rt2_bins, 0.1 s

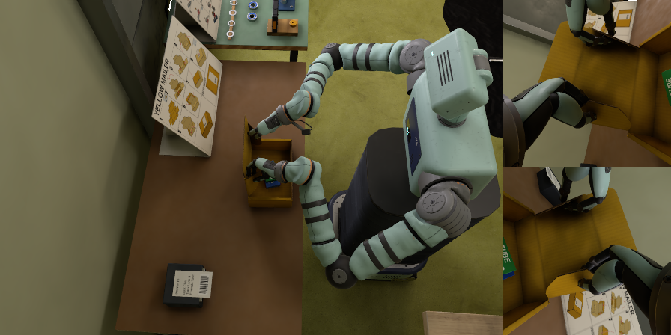R 552 -69 990, 48 -15 -87, 75 58 31, 0, tips 9 30 103, 19 39 103, 4 45 103. L 551 79 992, 48 16 -87, -76 57 -32, 0, tips 9 -29 103, 18 -39 103, 4 -44 104. Base. Camera 478 605 2183, 6 -42 -90, -100 -6 -4

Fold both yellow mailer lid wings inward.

0 128 128 128 128 128 128 255 128 130 128 128 127 128 128 128 128 128 128 128 128 128 128 255 128 128 128 128 130 128 128 128 129 128 128 128
